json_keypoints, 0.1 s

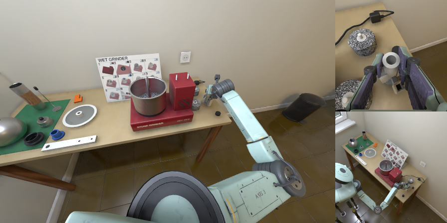R 879 -184 885, 77 -1 -63, -1 -100 0, 27. Base. Head 8 47. Camera 235 11 1342, 67 9 -73, 14 -99 0
{"arm": {"points": [786.7, -183.3, 960.8, 879.8, -161.2, 884.8, 879.1, -207.7, 884.6]}, "base": [0.0, 0.0, 0.000], "head": [0.139, 0.821]}

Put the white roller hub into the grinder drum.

{"arm": {"points": [784.5, -180.5, 998.2, 877.2, -162.6, 922.1, 877.3, -197.4, 922.0]}, "base": [0.0, 0.1, 0.000], "head": [0.140, 0.820]}
